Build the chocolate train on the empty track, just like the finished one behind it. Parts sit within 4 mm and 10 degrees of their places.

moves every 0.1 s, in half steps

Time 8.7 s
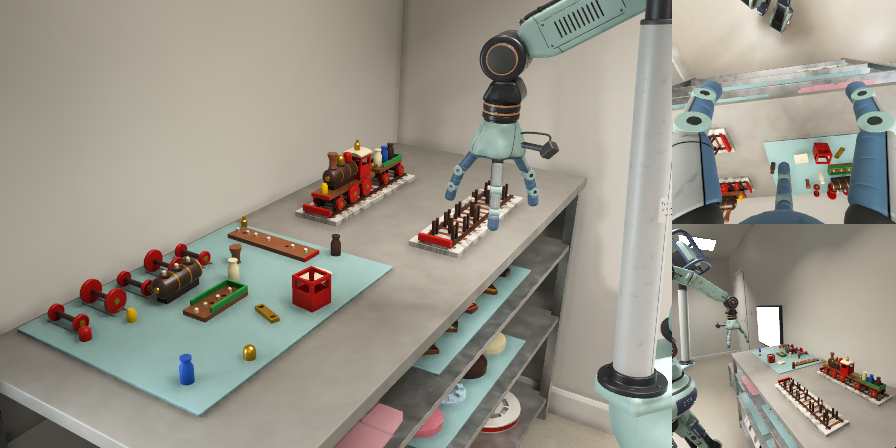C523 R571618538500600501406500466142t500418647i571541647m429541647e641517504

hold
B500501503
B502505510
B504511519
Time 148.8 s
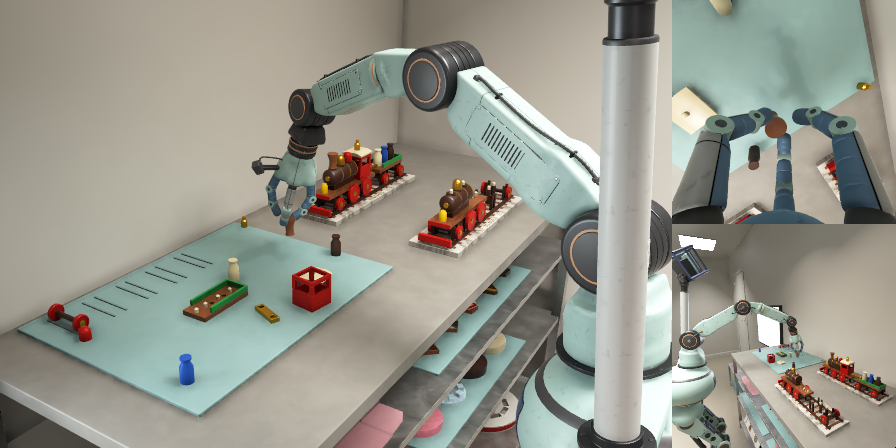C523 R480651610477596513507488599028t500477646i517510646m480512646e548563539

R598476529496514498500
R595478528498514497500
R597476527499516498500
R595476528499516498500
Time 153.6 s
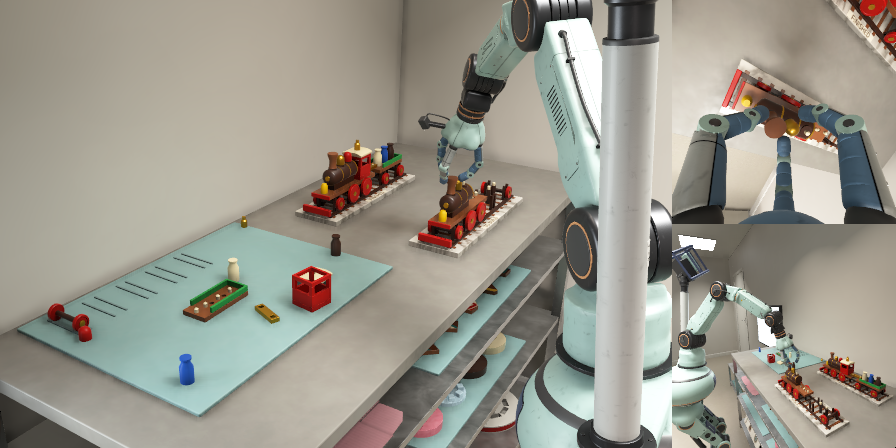C523 R569637636484594529555485582040t500472646i524514647m476514647e587541540

R496472498500498500500t500504500i497499500m503498500
R485460491t500502500i496498499m503498499
R471454480497496499500t500503500i498499500m503498500
R448472466494492499500t500502499i497498499m503498499
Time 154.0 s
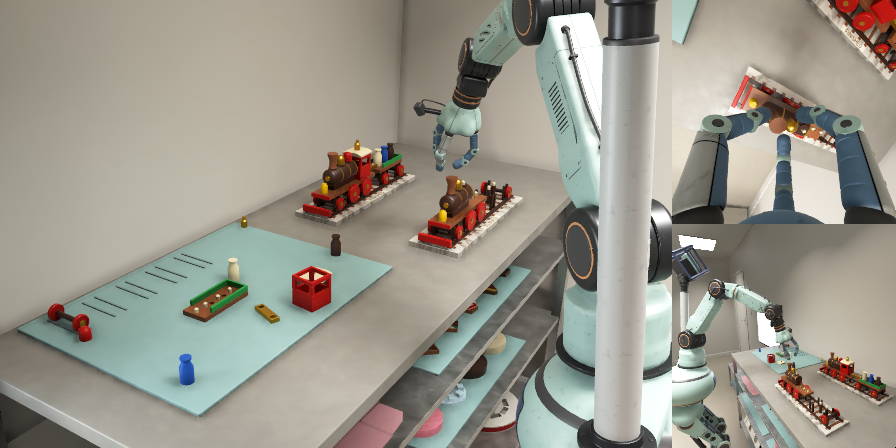C523 R564628633483595527553485584034t500475646i521512646m478512646e586538536

R429496454494488499500t500499500i501500500m500501500
R420512446496486498500t500502499i497498499m502499499
R416516444496486498500t500501500
R415518442497484499500t500502500
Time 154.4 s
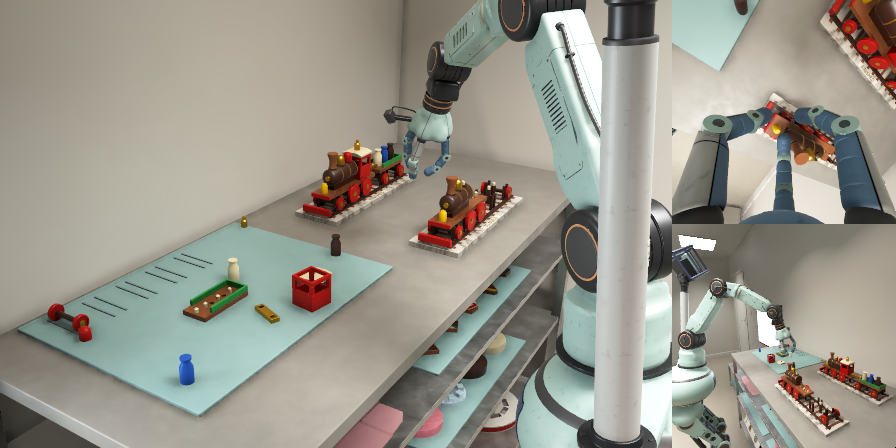C523 R547631621482596523544487589030t500476646i519511646m480512645e580535531

R415520442497484499500
R413518443497484499500t500499501i502502501m499501501
R413518443497484499500
R416518444497484499500
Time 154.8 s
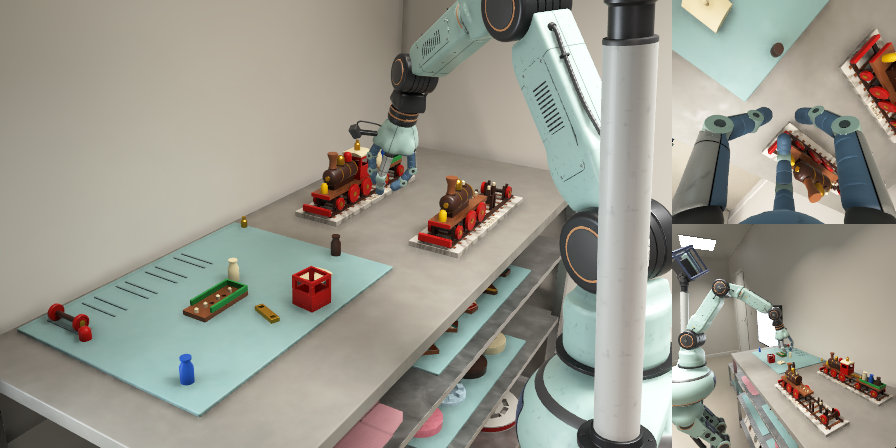C523 R527635608481596519532488594031t500476647i520512646m480512646e573535527

R415518442498482501500
R413518443498482501500
R413518443500484500500
R415518442500484500500
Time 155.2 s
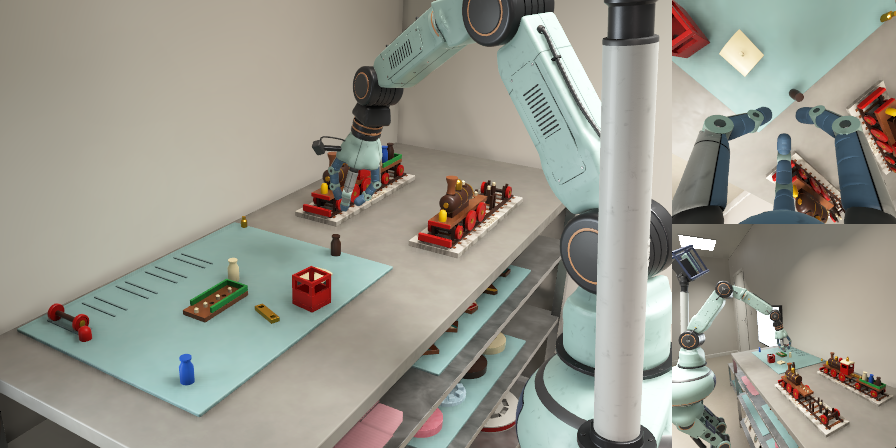C523 R508639596479596516520488597032t500476647i520512646m479512646e566536524

R416518444499482503500
R416518444499482503500
R413518443501484502500
R413516443502484503500
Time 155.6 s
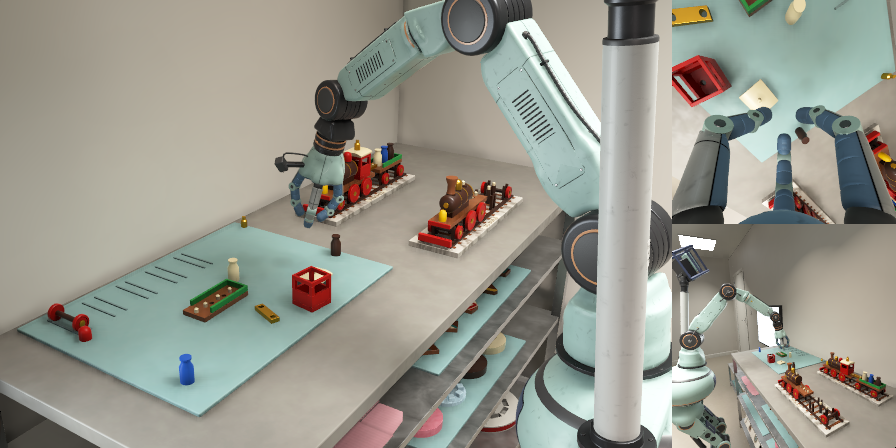C523 R489643583476596514507488599032t500476647i520512646m479512646e558539521

R416518444503484505500
R416518444503484505500
R416518444502484503500
R413518443503486505500
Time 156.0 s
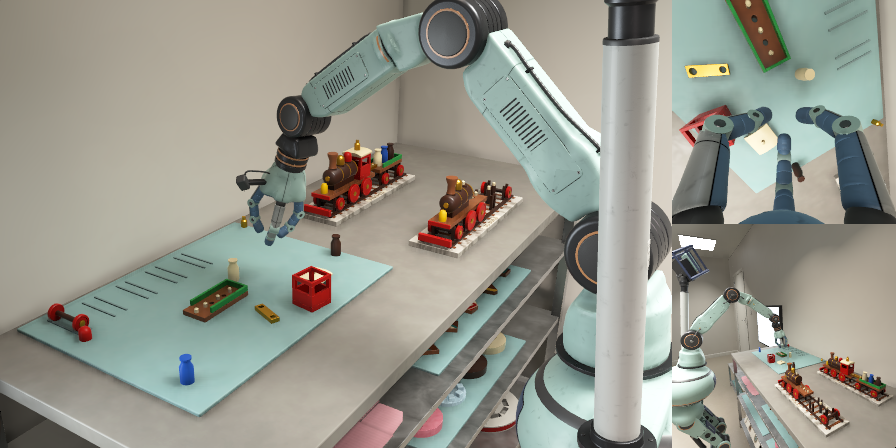C523 R470647570472595513496485599032t500476647i520512646m479512646e549543518

R415518442503486508500
R415516442503486508500
R416518444503488508500
R414518445503488508500
